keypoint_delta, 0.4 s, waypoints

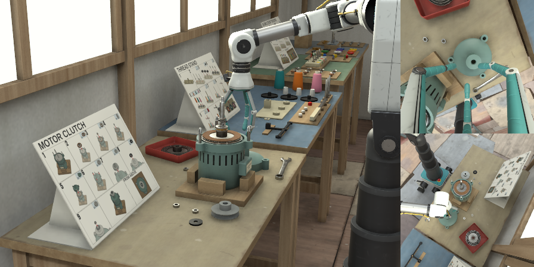R 140 559 1853, 1 100 -1, 99 -1 11, 63, tips 0 -38 199, 33 19 200, -33 19 200. Base. Camera 696, 0 29 96, 100 -1 0

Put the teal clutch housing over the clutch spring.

R509549522494499507504500496t500500500i500500500m500500500 B500500500
